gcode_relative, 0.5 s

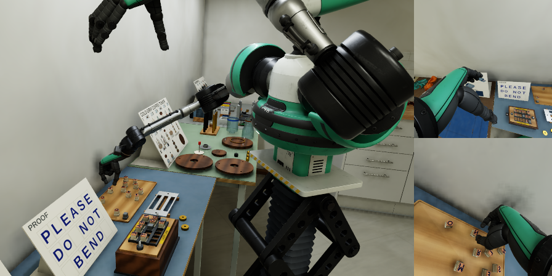R 478 -474 54, 0 1 -100, 82 -57 0, 10, tips 15 29 125, 15 65 125, 6 43 74, -10 40 66, -22 39 60. L 453 83 596, 0 -35 -94, -100 0 0, 96, tips 15 12 123, 21 -106 124, 4 -106 125, -13 -107 122, -28 -104 102. Base. Camera 524 677 611, -34 -89 -31, -94 34 6

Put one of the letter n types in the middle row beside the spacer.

T1 G91 G1 X1.4 Y1.7 Z-11.5 A-0.7 B0.0 C-0.6 S10.3
